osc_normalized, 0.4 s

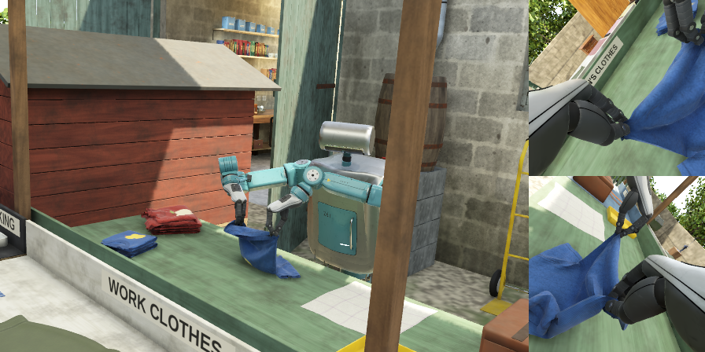R 601 -109 152, 4 10 -99, 43 90 11, 0, tips 16 43 122, 19 58 125, 4 54 124. L 626 100 172, 8 -3 -100, -92 39 -8, 0, tips 18 -43 124, 22 -55 127, 4 -46 122. Base. Camera 1865 1278 718, -69 -69 -20, -72 69 6

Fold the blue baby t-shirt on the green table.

[0.285, -0.006, -0.216, -0.004, 0.000, -0.126, 1.00, 0.000, 0.000, 0.000, 0.000, 0.000, 0.000, 0.000, 0.000, 0.000, 0.310, 0.001, -0.254, 0.018, 0.041, 0.030, 1.00, 0.000, 0.000, 0.000, 0.000, 0.000, 0.000, 0.000, 0.000, 0.000, 0.000, 0.000, 0.000]
